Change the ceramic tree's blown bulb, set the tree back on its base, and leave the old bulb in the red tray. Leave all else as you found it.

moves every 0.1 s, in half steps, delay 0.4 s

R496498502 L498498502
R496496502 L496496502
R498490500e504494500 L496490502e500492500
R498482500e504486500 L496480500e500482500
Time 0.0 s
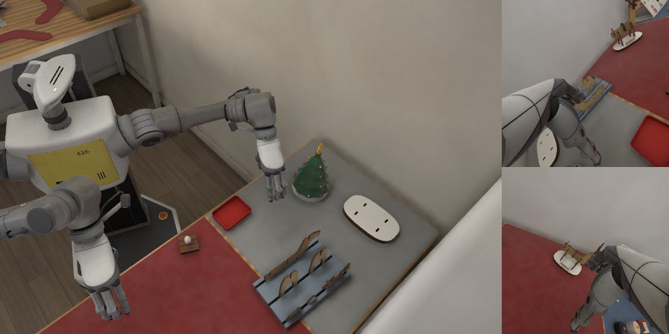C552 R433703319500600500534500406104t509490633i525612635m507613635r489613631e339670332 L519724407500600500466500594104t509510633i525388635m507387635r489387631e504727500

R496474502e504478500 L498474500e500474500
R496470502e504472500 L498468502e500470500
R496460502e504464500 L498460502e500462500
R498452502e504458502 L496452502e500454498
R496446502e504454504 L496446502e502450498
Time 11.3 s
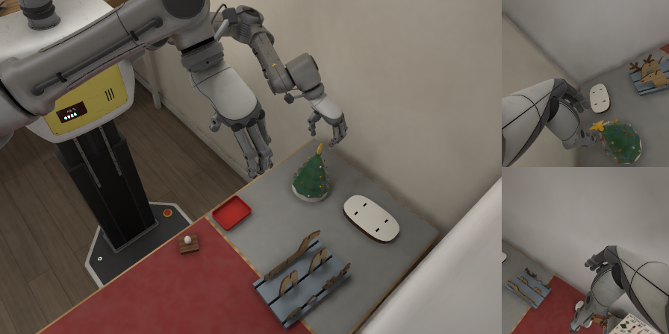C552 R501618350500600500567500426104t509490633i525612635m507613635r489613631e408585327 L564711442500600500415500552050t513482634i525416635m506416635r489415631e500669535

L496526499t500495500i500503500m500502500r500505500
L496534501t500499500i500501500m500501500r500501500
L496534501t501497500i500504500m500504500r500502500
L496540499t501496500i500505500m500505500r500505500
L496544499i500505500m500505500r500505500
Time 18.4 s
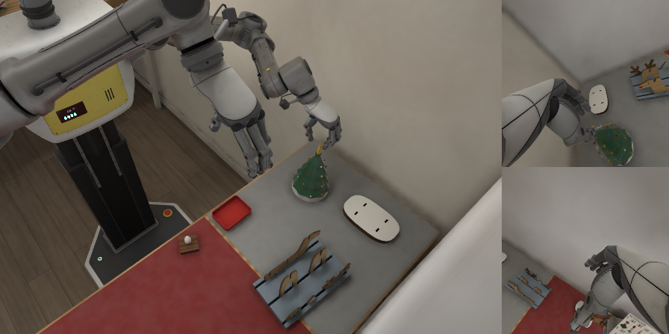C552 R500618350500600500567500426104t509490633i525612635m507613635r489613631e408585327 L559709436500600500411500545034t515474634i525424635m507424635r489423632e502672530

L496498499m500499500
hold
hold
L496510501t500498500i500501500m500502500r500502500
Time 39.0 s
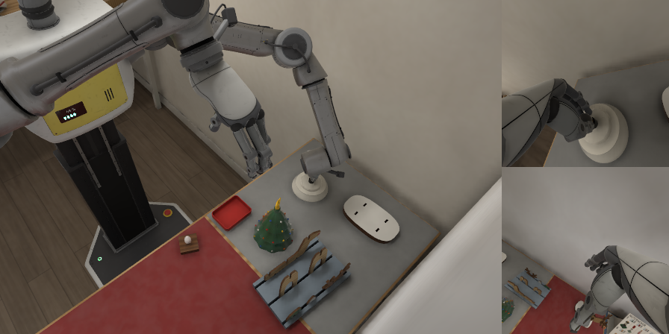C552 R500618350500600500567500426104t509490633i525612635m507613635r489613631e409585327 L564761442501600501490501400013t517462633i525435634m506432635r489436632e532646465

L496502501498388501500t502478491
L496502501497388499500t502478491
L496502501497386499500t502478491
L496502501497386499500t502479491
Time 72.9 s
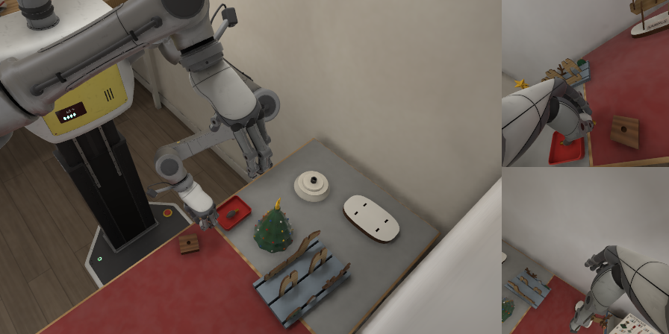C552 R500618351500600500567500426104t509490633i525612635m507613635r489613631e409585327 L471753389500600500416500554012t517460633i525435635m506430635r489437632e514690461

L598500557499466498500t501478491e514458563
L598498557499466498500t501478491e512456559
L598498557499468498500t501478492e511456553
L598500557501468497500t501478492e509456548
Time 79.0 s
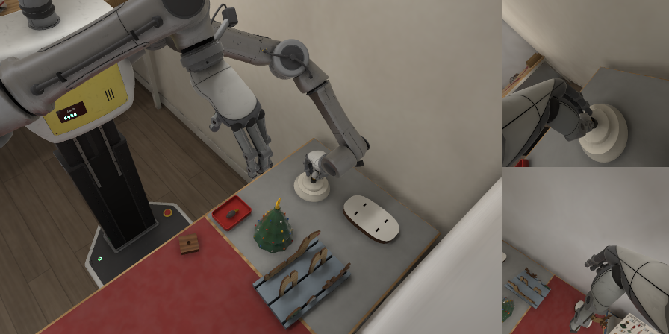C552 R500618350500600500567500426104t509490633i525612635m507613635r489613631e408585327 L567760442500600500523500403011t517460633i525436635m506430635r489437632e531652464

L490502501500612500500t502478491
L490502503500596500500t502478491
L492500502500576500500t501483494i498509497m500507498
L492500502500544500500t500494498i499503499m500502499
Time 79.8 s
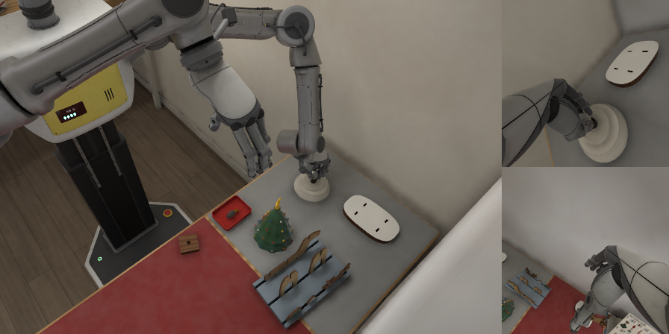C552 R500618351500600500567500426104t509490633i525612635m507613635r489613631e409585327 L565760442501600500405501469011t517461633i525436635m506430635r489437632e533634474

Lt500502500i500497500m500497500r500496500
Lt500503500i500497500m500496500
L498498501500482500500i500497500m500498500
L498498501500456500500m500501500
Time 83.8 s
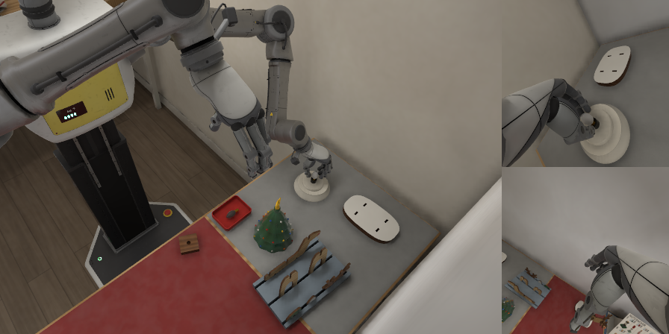C552 R500618351500600500567500426104t509490633i525612635m507613635r489613631e408585327 L565760443499600498401499485026t515470634i524428635m507429635r489428632e522655508

Lt500498500i500501500m500503500r500505500
L497496499t500502500i500503500m500504500r500506500
Lt500501500m500505500r500506500
Li500504500m500504500r500506500
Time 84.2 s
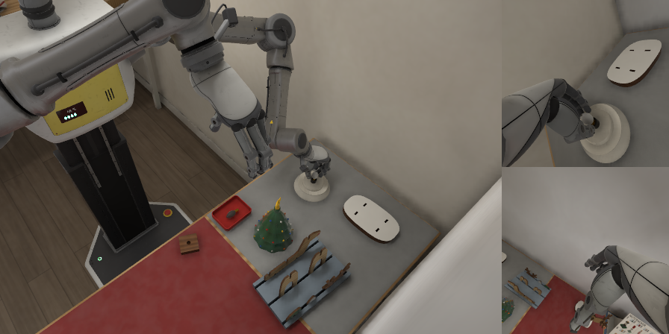C552 R501618350500600500567500426104t509490633i525612635m507613635r489613631e408585327 L565760443500600499407499463024t515469634i524429635m507430635r489429632e523658504

Li500504500m500499500r500506500
Li500499500m500501500r500503500
Lt501491498i500504499m500504499r500499500
Lt502480494i499510496m500507497
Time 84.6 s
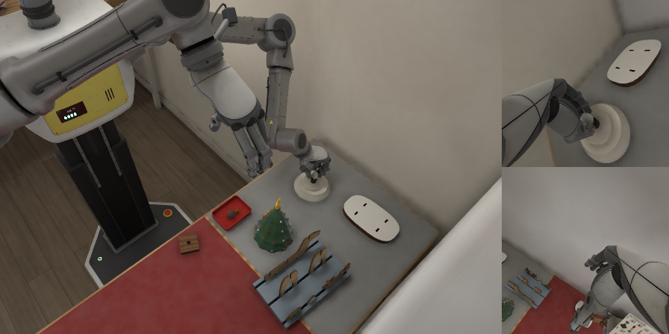C552 R500618351500600500567500426104t509490633i525612635m507613635r489613631e408585327 L565760443500600500407500463019t516468634i524431635m507433635r489434632e523658504

Lt503474490i498515495m499509496
Lt502477491i498513495
Lt501485495i499510497m500507497r500501500
Lt501485496
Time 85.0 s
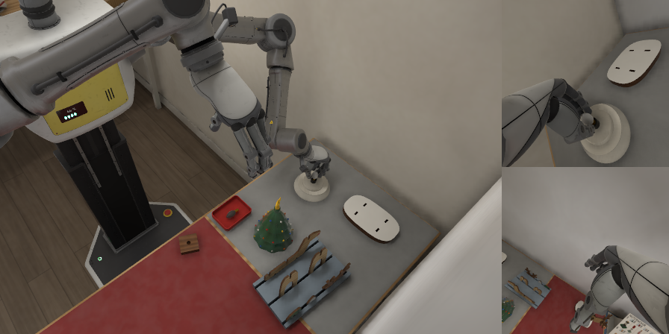C552 R501618351500600500567500426104t509490633i525612635m507613635r489613631e408585327 L565760443500600500407500463019t515468634i525432635m507434636r489440632e523658504

Lt501485495
Lt501484495i498510497
Lt501484495
L497498499500520500500t501484495
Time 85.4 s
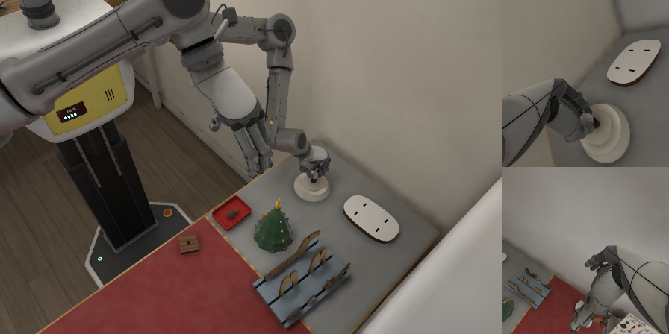C552 R500618351500600500567500426104t509490633i525612635m507613635r489613631e408585327 L565760443500600500407500463013t516464633i525434635m506435635r489438632e523658504

L498498501500546500500t501484495e498480520
L498500501499574498500t501484495
L499500503499596498500t501483494
L499500503498610501500t501480493i498511496m500508497
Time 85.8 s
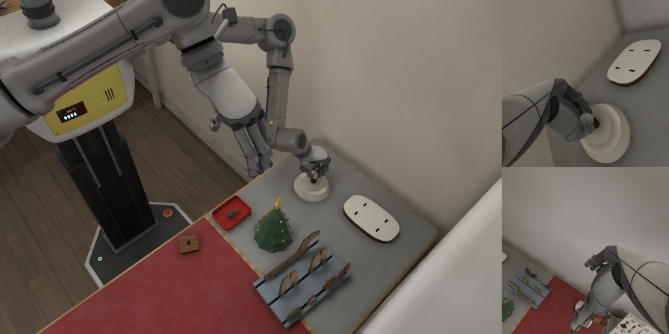C552 R500618351500600500567500426104t509490633i525612635m507613635r489613631e408585327 L565760443500600500407500463014t516464633i525434635m507435635r489439632e523658504

L500500500498614501500t502477491i498513495e486476536
L500500500498614501500t502475491i498514495m499509497
L500500500500612500500t502476491
L499500503500614500500t502475490
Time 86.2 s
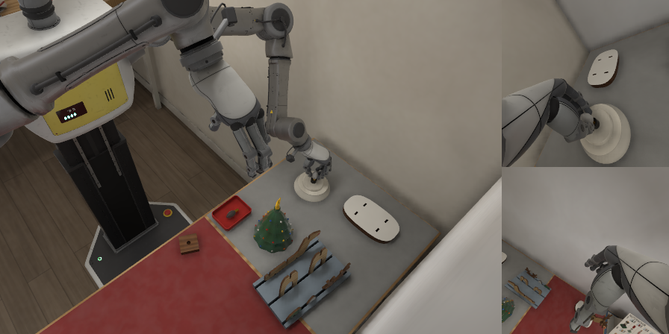C552 R500618351500600500567500426104t509490633i525612635m507613635r489613631e408585327 L565760443501600501402500519013t516464633i525435635m507435635r489439632e521653511

L499500504501612502500t502475490i499513495
L499502504499612503500t502475490
L499502503499612503500t501476491
L498502501500612500500t501477491
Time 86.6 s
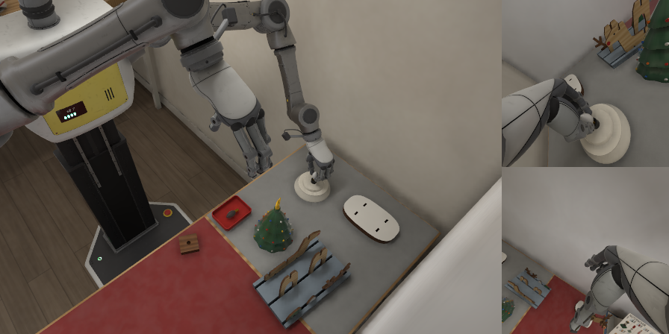C552 R500618351500600500567500426104t509490633i525612635m507613635r489613631e408585327 L566760442501600501446500584013t516464634i524435635m506436635r489439632e518650517

L497502499502612499500t501477491
L497502499503614501500t501477491
L497502499503612501500t501477491i497514495
L497502499503612501500t501477491
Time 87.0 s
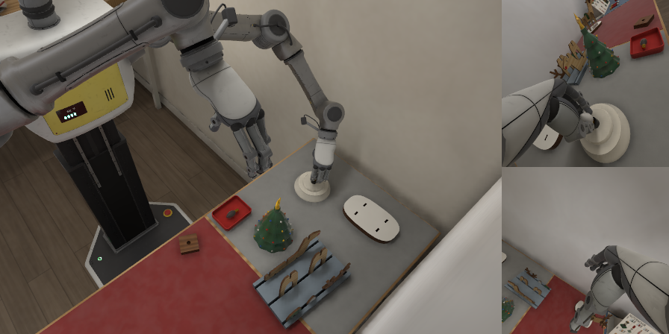C552 R500618351500600500567500426104t509490633i525612635m507613635r489613631e408585327 L566761443500600500523500597012t516463633i526435635m506435636r489439632e519660512

L495502497504614499500t501477491
L495500497504614499500t501477491
L493500498504612499500t501477491
L493500498504612499500t500477491
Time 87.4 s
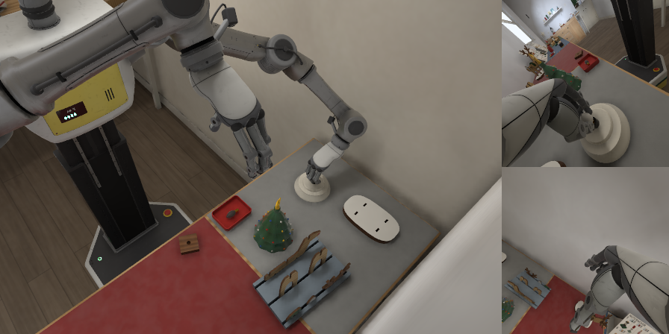C552 R500618351500600500567500426104t509490633i525612635m507613635r489613631e408585327 L566761443500600499580501560012t516463633i525435635m506436636r489439632e524667490

L493500498504614499500t500477491
L494500500502614499500t500477491
L492500501502614499500t500477491
L492500501502614499500t500477491
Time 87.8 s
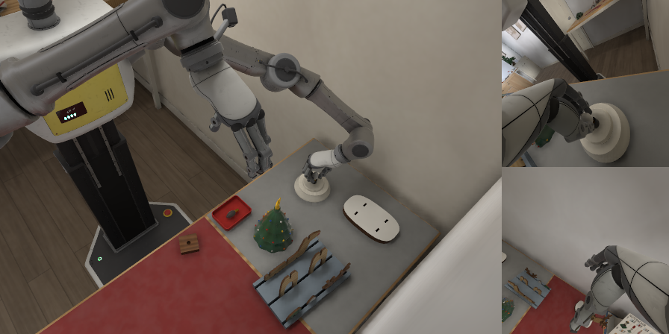C552 R500618350500600500567500426104t509490633i525612635m507613635r489613631e408585327 L566761442500600499597500475012t516464633i524434635m506436636r489439632e526669468

L492500501502614499500t500476491e513446494
L492500501502612499500t500476491e510444499
L492500502500612500500t500476491
L492500502500612500500t500476491
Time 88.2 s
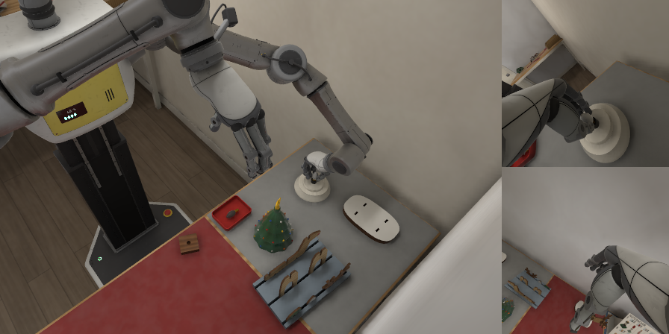C552 R500618350500600500567500426104t509490633i525612635m507613635r489613631e408585327 L566761442500600499557499418012t516464633i524435635m506436635r489439632e529659465

L492500502502612499500t500476491
L493500504502612499500t499477491
L495500504500614500500t499477491
L493500504500600500500t499476491
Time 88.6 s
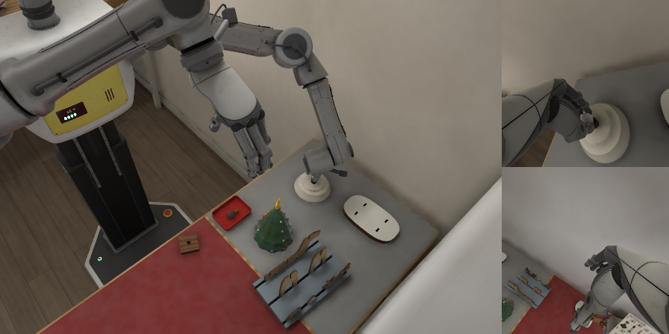C552 R500618350500600500567500426104t509490633i525612635m507613635r489613631e408585327 L566761442500600500471500404012t516464633i524435635m506436635r489439632e532646466

L493500504500582500500t499479492i498512495m500508496
L495500504500552500500t499490497i499506498m500504498
L495498504500522500500t500501500i500501500m500501500
L494496502i501500500m500499500r500499500
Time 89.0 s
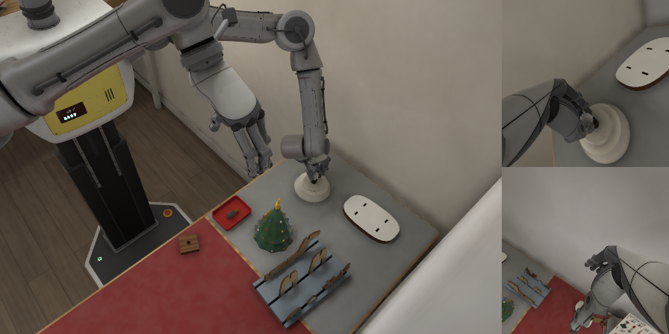C552 R500618350500600500567500426104t509490633i525612635m507613635r489613631e408585327 L566761442500600500412500453013t516464633i524435635m506436635r489439632e533637473

Lt500501500i500499500
Lm500499500r500498500
L496498501t500502500i499499500m500498500r500497500
Lt499505500i499496500m500494500r500494500
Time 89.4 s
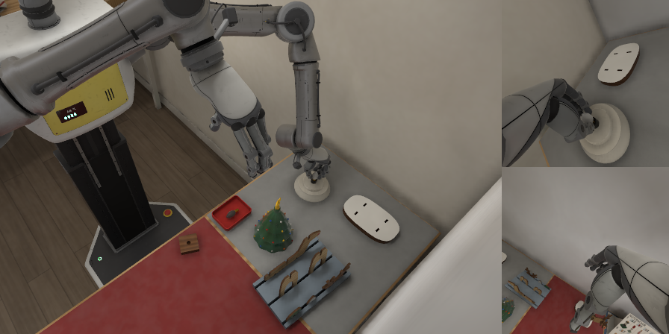C552 R501618351500600500567500426104t509490633i525612635m507613635r489613631e408585327 L565761443500600500402500483015t516465633i525433635m505435636r489439632e532634478

Li500495499m500494499r500492500
Li500496500m501496500r500492500
L497498499500490500500t500501501i500499500m501499500
L497498499500466500500e502510474
L497498499500438500500i500501500
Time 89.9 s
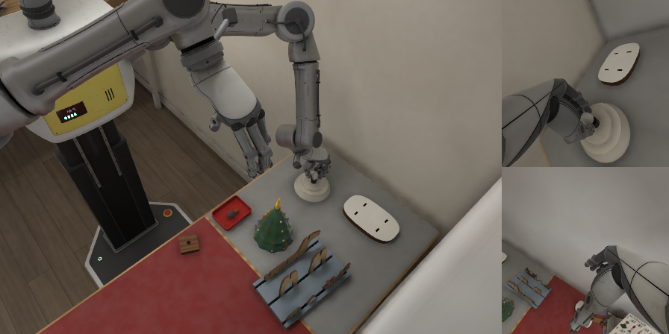C552 R500618351500600500567500426104t509490633i525612635m507613635r489613631e408585327 L565761443500600500402500482021t516468633i524430636m505431636r489435632e532634478

L497496499500414500500
L497496499500396500500
L497498499500388500500
L497498499501388502500
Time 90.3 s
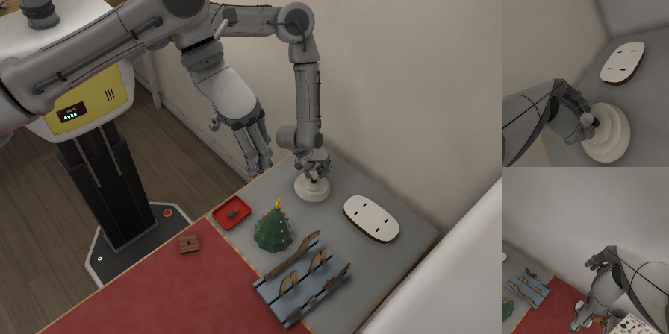C552 R500618351500600500567500426104t509490633i525612635m507613635r489613631e408585327 L565761443500600500404500472028t515471634i524427635m506428635r489427632e532634476

L497498499501388502500
L497498499500388500500
L497498499500388500500
L498498501498388501500
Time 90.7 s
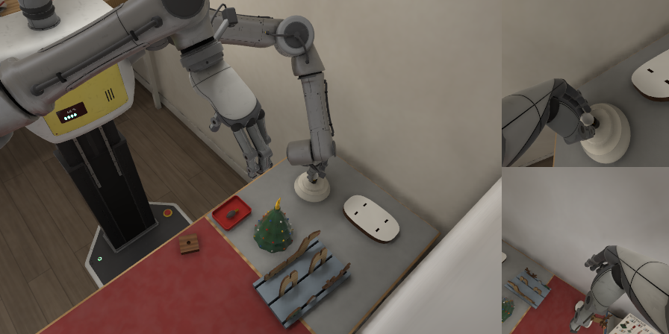C552 R500618350500600500567500426104t509490633i525612635m507613635r489613631e408585327 L566761443501600500443500418027t515471634i524428635m507428635r489427632e532641469

L498498501498388501500
L499498503498390501500
L499496503500390500500
L497496503499388498500
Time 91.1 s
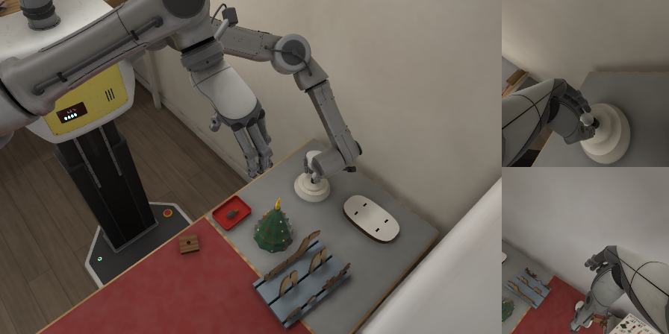C552 R501618351500600500567500426104t509490633i525612635m507613635r489613631e408585327 L566761442500600501519501402027t515471634i524428635m507428635r489427632e531652465

L497498503499388498500
L495498506497388499500
L495498504497388499500
L495496506497388499500
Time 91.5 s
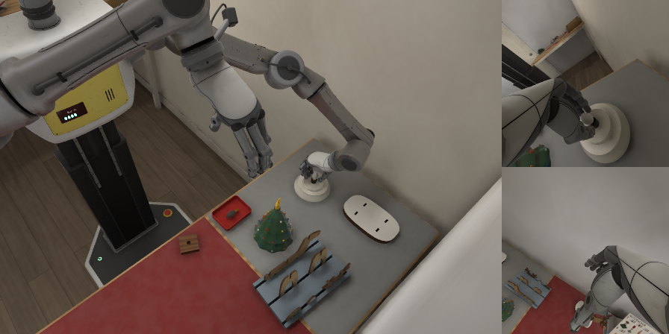C552 R501618351500600500567500426104t509490633i525612635m507613635r489613631e408585327 L566761442500600500584501445027t515471634i524428635m507428635r489427632e527664464

L495496504497388499500e490482614
L495494504497388499500
L494494502496388499500
L494494500496388499500
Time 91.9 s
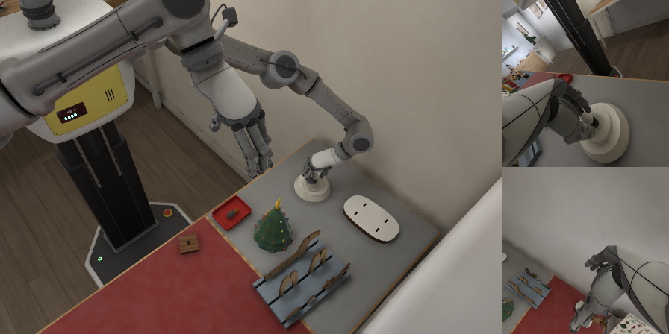C552 R501618351500600500567500426104t509490633i525612635m507613635r489613631e408585327 L566761442500600501598499521027t515471634i524428635m507428635r489427632e526670476

L496494499497388499500
L496496499497388497500
L496496499497388497500
L494496500497388497500
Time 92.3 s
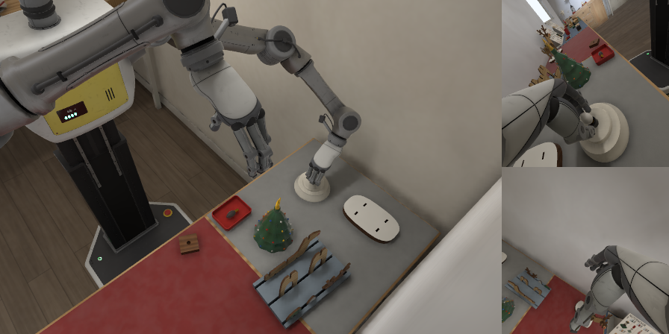C552 R501618351500600500567500426104t509490633i525612635m507613635r489613631e408585327 L566761443500600502561499579027t515471634i524428635m507428635r489427632e523664500

L495494497497388497500
L494496495497386497500
L497496497499388498500
L494498502502388499500
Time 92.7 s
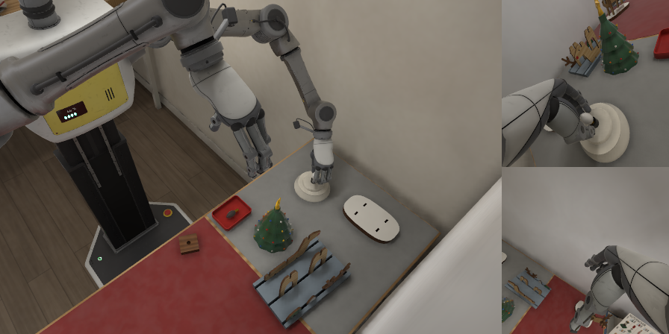C552 R500618351500600500567500426104t509490633i525612635m507613635r489613631e408585327 L566761443499600501477499597027t515471634i524428635m507428635r489427632e518656517

L492498502504388499500
L492498502504394499500t500498500i500502500m500503500r500502500
L493496498504412499500t500495499m500502500
L493496498504436499500t500499500i501500500m500501500
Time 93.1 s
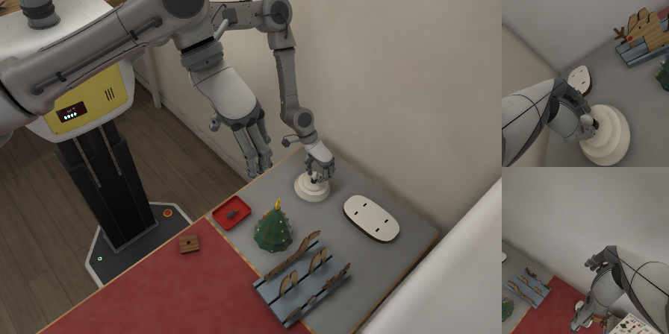C552 R500618350500600500567500426104t509490633i525612635m507613635r489613631e408585327 L566761442499600498414500551027t515471634i524428635m507428635r489427632e520649514

L495496497504468499500t500499500i500501500
L496496499504490499500i500501500m500501500
hold
Lt500498500i500502500m500503500r500504500
